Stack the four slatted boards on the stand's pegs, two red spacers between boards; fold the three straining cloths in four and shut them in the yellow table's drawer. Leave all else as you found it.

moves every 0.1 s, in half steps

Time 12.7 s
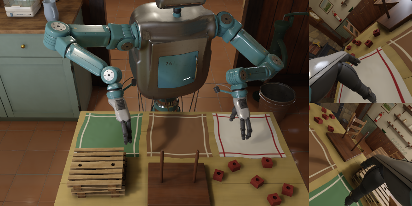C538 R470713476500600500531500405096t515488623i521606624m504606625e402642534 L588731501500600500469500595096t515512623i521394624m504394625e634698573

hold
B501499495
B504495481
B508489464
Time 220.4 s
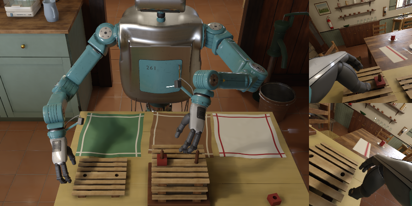C538 R422731440522598500496500400068t515506624i521589625m504589625e400705533 L523687436452587487474500596052t515487625i521420626m504420626e594671510

L560494506500472500500
L561494504501470498500
L561496504501470498500
L559498505500470500500
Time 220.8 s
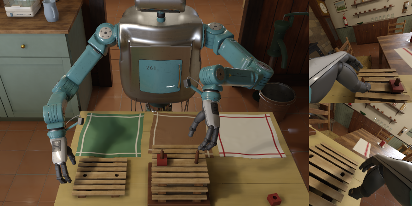C538 R422731440522598500496500400068t515506624i521589625m504589625e400705533 L536686437456587476453501588052t515487625i521420626m504420626e600671513

L559500503502470501500
L560500501502470501500e520490510
L558506500501470498500
L559510498499470497500
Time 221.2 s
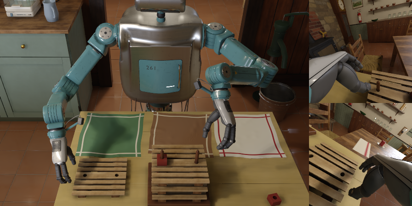C538 R422731440521598500496500400068t515506624i521589625m504589625e400705533 L550686437463587467434500575052t515487625i521420626m504420626e605670515

L561514495500472500500
L562518491500472500500
L561524488500470500500
L561526488500470500500
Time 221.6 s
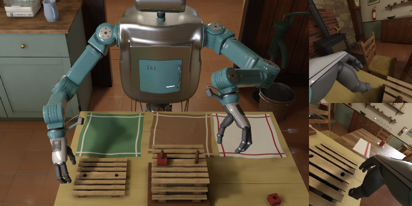C538 R422731440521598500496500400068t515506624i521589625m504589625e400705533 L563690435470587460419500559052t515487625i521420626m504420626e608672518

L562528487501470498500
L560532486501470498500e503504503
L556536484500472500500
L557534482500472500500
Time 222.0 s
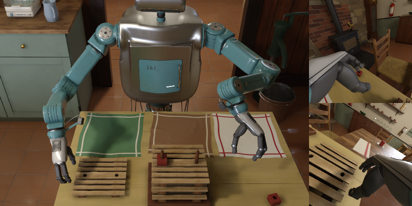C538 R422731440521598499496500400068t515506624i521589625m504589625e400705533 L577697432480587454408500540052t515487625i521420626m504420626e609674519

L555538482500470500500
L551538482498470499500
L548540483499470497500
L548538483501470498500
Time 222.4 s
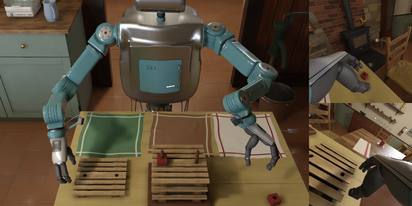C538 R422731440521598500496500400068t515506624i521589625m504589625e400705533 L589705428491587451402500518052t515487625i521420626m504420626e606677517

L545540480500470500500
L545542480500468500500
L544548477500466500500
L543552474498464499500
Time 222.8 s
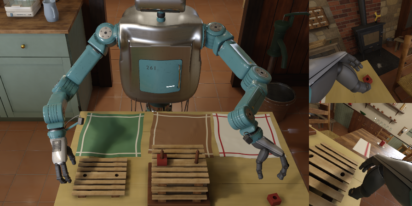C538 R422731440521598500496500400068t515506624i521589625m504589625e400705533 L598713424501587451400500497052t515487625i521420626m504420626e598679513

L535558478498468499500
L525560482498476499500
L515564491499486497500
L506568496
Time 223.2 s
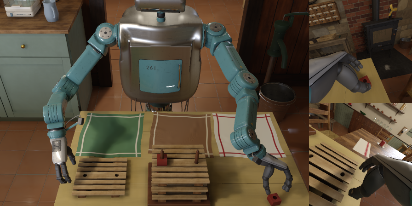C538 R422731440521598500496500400068t515506624i521589625m504589625e400705533 L606728420512587452403500476052t515487625i521420626m504420626e585682509

L501560498
L498544499500500500500
L498524499
L500510500
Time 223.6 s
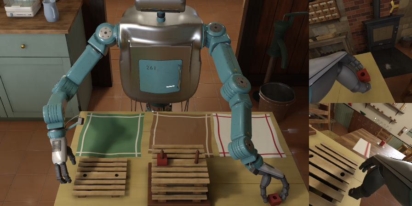C538 R422731440521598500496500400068t515506624i521589625m504589625e400705533 L606738419513587452403501475052t515487625i521420626m504420626e579684508

hold
L500500500
Lt500499500i500501500m500502500
Lt500494500i500507500m500507500
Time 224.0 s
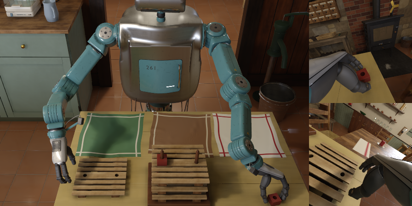C538 R422731440521598500496500400068t515506624i521589625m504589625e400705533 L606738419513587452403501475050t515486625i521421626m504421626e579685508

L497500501t500488500i500512500m500512500
Lt500488500i500513500m500513500
Lt500490500i500506500m500506500
Lt500500499
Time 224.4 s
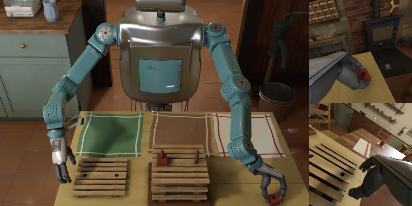C538 R422731440521598500496500400068t515506624i521589625m504589625e400705533 L606738419513587452403501475031t515477625i521431626m504431626e579685508

Lt501495498i500504498m500502498
Lt501490497i500508498m500504498
Lt501486497i500509498m500504498
Li500508498
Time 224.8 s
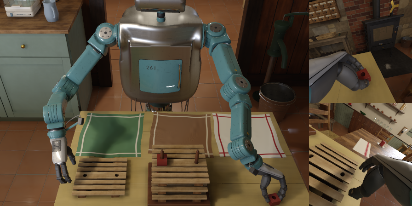C538 R422731440521598500496500400068t515506624i521589625m504589625e400705533 L606738419513587452403501475030t515477624i521433625m504432625e579685508

Lm501504499
hold
hold
L499482502
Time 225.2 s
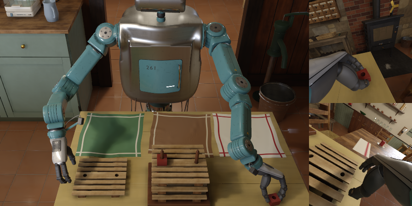C538 R422731440521598500496500400068t515506624i521589625m504589625e400705533 L606738420513587452403501475030t515477624i521433625m505432625e579685508

L499462502
L500446504e540478503
L500438506e541472506
L496442509500504500500e540482508
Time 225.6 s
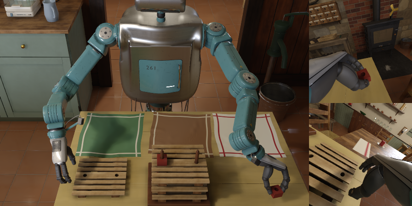C538 R422731440521598500496500400068t515506624i521589625m504589625e400705533 L606726421513587452403501476030t515477624i521433625m505432625e587681509

L494450510500508500500
L489458511500512500500
L485460509500516500500
L483464510502522501500
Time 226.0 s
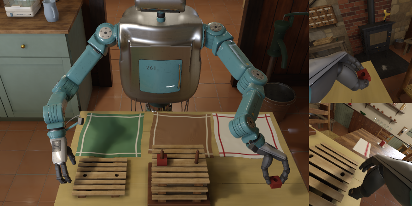C538 R422731440521598500496500400068t515506624i521589625m504589625e400705533 L603718423509586450401501484030t515477624i521433625m505432625e595679512

L478466511502526501500
L476466512499528502500
L471468512499532502500
L469472513500536500500
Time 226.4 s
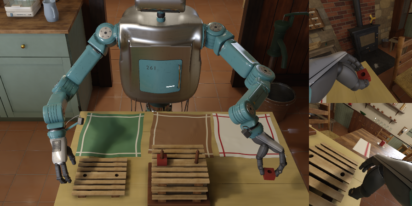C538 R422731440522598500496500400068t515506624i521589625m504589625e400705533 L597710425497586450400500506030t515477624i521433625m505432625e604678516

L469472513500536500500
L467474512500538500500e533486520
L466474510500538500500
L465476511500538500500
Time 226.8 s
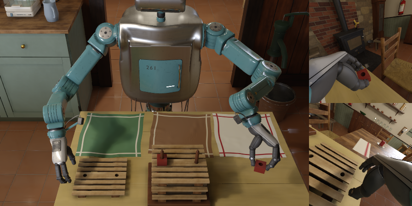C538 R422731440521598500496500400068t515506624i521589625m504589625e400705533 L588704428483586453407501537030t515477624i521433625m505432625e611676521

L465478511502538501500
L465478511502538501500
L464478509499536502500
L464480509499534502500
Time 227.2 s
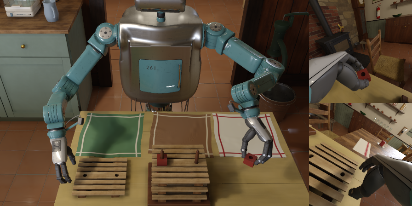C538 R422731440521598500496500400068t515506624i521589625m504589625e400705533 L580699431470587460421501561030t515477624i521433625m505432625e615675524

L468482510500532500500
L468482510500530500500
L468482510499530502500
L468482510500530500500
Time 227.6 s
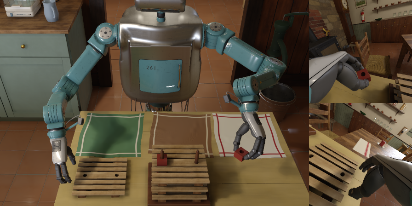C538 R422731440521598500496500400068t515506624i521589625m504589625e400705533 L572695434462587468437501577030t515477624i521433625m505432625e617674526

L467482512500530500500e507488505
L465484511500530500500e506488502
L465486511500530500500
L462488508502530501500t502487497
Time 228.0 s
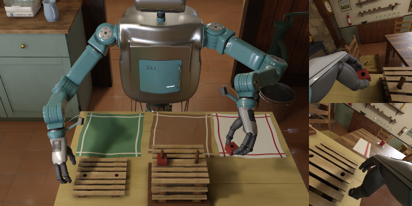C538 R422732440521598500496500400068t515506624i521589625m504589625e400705533 L566692436457587476453501588030t515477624i521433625m505432625e618672526

L458486507501528503500
L455488505499528502500
L454490502500528500500
L447492498500528500500
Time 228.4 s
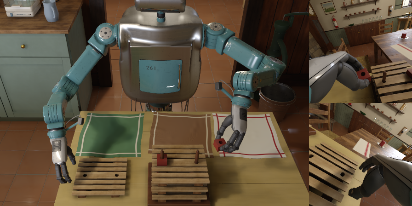C538 R422731440521598500496500400068t515506624i521589625m504589625e400705533 L554689438452587487476501597029t516477624i521433625m505432625e615672523

L440494494500528500500
L433496490500526500500
L431496484500524500500
L443496485499518502500
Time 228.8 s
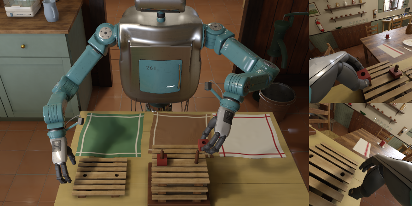C538 R422731440521598500496500400068t515506624i521589625m504589625e400705533 L540688435450587497495501600029t516477624i521433625m505432625e607672517

L461498490499512502500e475492483
L480500496500506500500
hold
hold
hold
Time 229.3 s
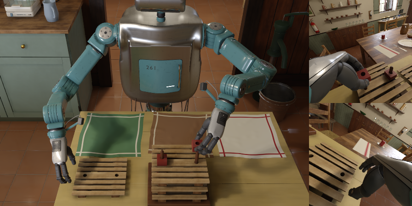C538 R422731440521598500496500400068t515506624i521589625m504589625e400705533 L536688435450587499499501600029t516477624i521433625m505432625e603671514

hold
L504502500
L506504500
L504506500
L502510501
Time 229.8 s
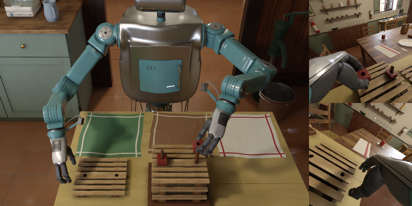C538 R422731440521598500496500400068t515506624i521589625m504589625e400705533 L537689435450587499499501600029t516477624i521433625m505432625e604671515

L500512500
L500512500
L500512500
L500512500
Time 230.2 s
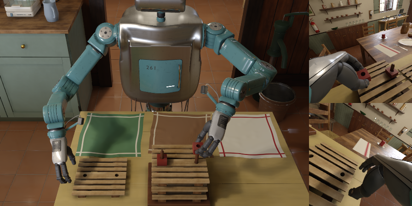C538 R422731440521598500496500400068t515506624i521589625m504589625e400705533 L537691435450587499499501600029t516477624i521433625m505432625e604672515

L500510500
L500510500
L500512500
L500512500
